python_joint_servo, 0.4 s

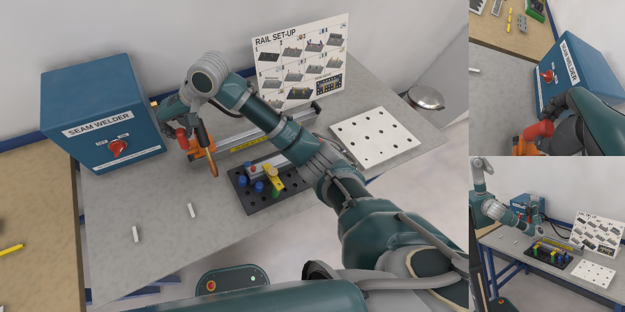R joints 46 16 -45 101 58 -84 -16, 495 85 220, 0 -1 -100, 27 96 -1, 22, tips 15 26 125, 24 61 125, 6 64 126, -10 40 59, -21 40 53. Torso joints 845. Base. Head -9 59. Camera 120 -12 701, 50 -8 -86, -15 -99 0
arm.servo_j([0.794, 0.277, -0.791, 1.763, 1.009, -1.473, -0.287])
arm.gripper.move(0.022)
arm.move_thumb(0.015, 0.026, 0.125)
arm.move_index(0.024, 0.061, 0.125)
arm.move_middle(0.006, 0.064, 0.126)
arm.move_ring(-0.010, 0.040, 0.059)
arm.move_little(-0.021, 0.040, 0.053)
torso.move(0.845)
base.move(0.000, 0.000, 0.000)
head.move(-0.150, 1.035)

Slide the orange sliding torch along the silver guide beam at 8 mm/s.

arm.servo_j([0.791, 0.293, -0.782, 1.765, 1.022, -1.473, -0.299])
arm.gripper.move(0.007)
arm.move_thumb(0.016, 0.046, 0.119)
arm.move_index(0.022, 0.053, 0.123)
arm.move_middle(0.006, 0.053, 0.121)
arm.move_ring(-0.011, 0.042, 0.056)
arm.move_little(-0.021, 0.041, 0.051)
